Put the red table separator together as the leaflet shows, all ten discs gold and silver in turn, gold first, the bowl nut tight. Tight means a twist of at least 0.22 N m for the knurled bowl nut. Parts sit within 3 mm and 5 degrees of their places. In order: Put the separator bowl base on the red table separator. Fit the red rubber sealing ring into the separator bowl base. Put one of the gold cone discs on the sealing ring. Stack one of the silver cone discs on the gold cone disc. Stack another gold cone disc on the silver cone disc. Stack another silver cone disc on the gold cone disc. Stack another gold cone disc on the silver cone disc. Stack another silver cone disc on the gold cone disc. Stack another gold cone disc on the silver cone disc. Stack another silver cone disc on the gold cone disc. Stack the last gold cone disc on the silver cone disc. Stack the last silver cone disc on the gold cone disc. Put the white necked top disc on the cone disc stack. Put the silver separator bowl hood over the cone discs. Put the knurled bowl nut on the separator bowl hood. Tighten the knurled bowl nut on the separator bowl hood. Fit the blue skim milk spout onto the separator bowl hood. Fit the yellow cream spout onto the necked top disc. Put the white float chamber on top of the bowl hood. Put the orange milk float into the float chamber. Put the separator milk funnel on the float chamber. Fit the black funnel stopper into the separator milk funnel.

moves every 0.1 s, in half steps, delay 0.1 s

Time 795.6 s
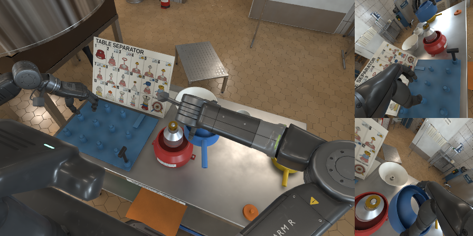C553 R521644355502600503558496582096t515477617i521618617m504618619r488616617l472605602e568582282 L413655378500600501407500463042t515482625i523425626m506425625r490460566l478461559e331621324

R469478509500538500500t498502500i498492503r501495502
R469486509500538500500e443478546
R469492509500538500500e440478543
R469496509500538500500e440486543
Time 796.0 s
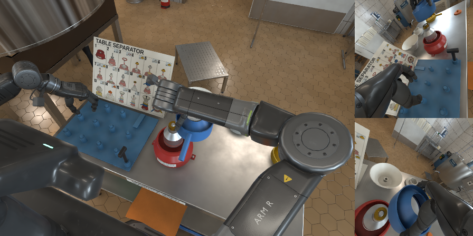C553 R515640357503600503577496564096t516477616i521618617m504618619r488616617l472605602e556576292 L413655378500600501407500463042t515482625i523425626m506425625r490460566l478461559e331621324

R468498507500538500500m500491503e442496542
R468498507500538500500e443500539
R469498509500538500500e440502538
R469498509500538500500
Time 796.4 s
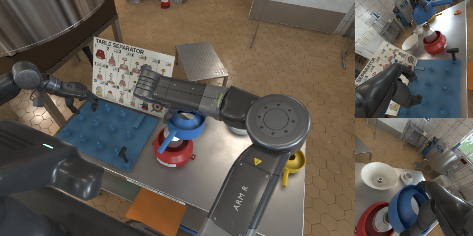C553 R508640359503600502592496540096t516477616i521618617m504618620r488615617l472605601e544575300 L413655378500600501407500463042t515482625i523425626m506425625r490460566l478461559e331622324

R469498509500538500500
R468498507500538500500e451524534
R470498506500536500500e452524531
R476504506500530500500
